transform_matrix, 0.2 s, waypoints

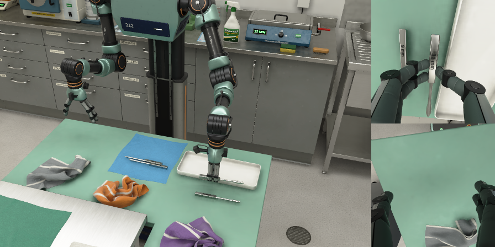R 400 -203 958, 0 0 -100, 0 100 0, 126, tips 0 -75 146, 12 74 147, -12 74 147. L 517 451 905, 0 -1 -100, -99 -15 0, 7, tips 0 11 145, 12 -13 147, -12 -14 146. Base. Camera 1621 732 1884, -79 -28 -55, -35 94 1
right matrix: -1.000 0.000 -0.002 0.400 0.000 1.000 -0.001 -0.203 0.002 -0.001 -1.000 0.958; gripper: 0.126; thumb: 0.000 -0.075 0.146; index: 0.012 0.074 0.147; middle: -0.012 0.074 0.147
left matrix: 0.145 -0.989 0.000 0.517 -0.989 -0.145 -0.007 0.451 0.007 0.001 -1.000 0.905; gripper: 0.007; thumb: 0.000 0.011 0.145; index: 0.012 -0.013 0.147; middle: -0.012 -0.014 0.146
base: 0.000 0.000 0.000

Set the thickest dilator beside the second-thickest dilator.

right matrix: -1.000 0.000 -0.001 0.399 0.000 1.000 0.000 -0.203 0.001 0.000 -1.000 0.958
left matrix: 0.123 -0.992 0.004 0.534 -0.992 -0.123 -0.005 0.453 0.006 -0.003 -1.000 0.896; gripper: 0.000; thumb: 0.000 -0.009 0.135; index: 0.012 0.005 0.139; middle: -0.012 0.002 0.139
base: 0.000 -0.001 0.000
